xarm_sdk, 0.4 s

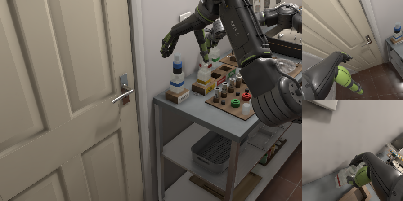R 677 -360 131, 20 -4 -98, 46 -88 13, 33, tips 15 23 124, 24 71 125, 6 71 125, -10 40 66, -22 39 59. L 462 338 442, 0 0 -100, -100 0 0, 96, tips 15 12 123, 21 -106 124, 4 -106 125, -13 -107 122, -28 -104 102. Base. Camera 104 1101 831, 45 -71 -54, -85 -52 -4
right.set_servo_cartesian([676.6, -359.7, 130.7, 172.4, -8.8, 29.0])
right.set_gripper_position(288)
right.move_thumb(15.5, 23.3, 124.1)
right.move_index(23.7, 70.6, 125.5)
right.move_middle(6.1, 71.1, 125.0)
right.move_ring(-9.7, 40.2, 65.7)
right.move_little(-21.6, 38.7, 59.1)
left.set_servo_cartesian([462.4, 338.4, 442.2, 179.8, -0.2, -89.9])
left.set_gripper_position(850)
left.move_thumb(15.0, 12.0, 123.1)
left.move_index(21.1, -105.6, 124.2)
left.move_middle(4.0, -106.2, 125.3)
left.move_ring(-12.5, -106.9, 121.5)
left.move_little(-28.1, -104.4, 102.2)
base.move(0.0, 0.0, 0.0)

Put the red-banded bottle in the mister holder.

right.set_servo_cartesian([676.6, -359.6, 130.8, 172.5, -8.8, 29.0])
right.set_gripper_position(188)
right.move_thumb(14.9, 28.7, 124.1)
right.move_index(23.7, 61.5, 125.6)
right.move_middle(6.1, 64.7, 125.0)
right.move_ring(-9.7, 40.1, 65.7)
right.move_little(-21.3, 38.8, 58.9)
left.set_servo_cartesian([462.4, 338.5, 442.2, 179.8, -0.2, -89.9])
base.move(-0.2, -0.1, 0.0)
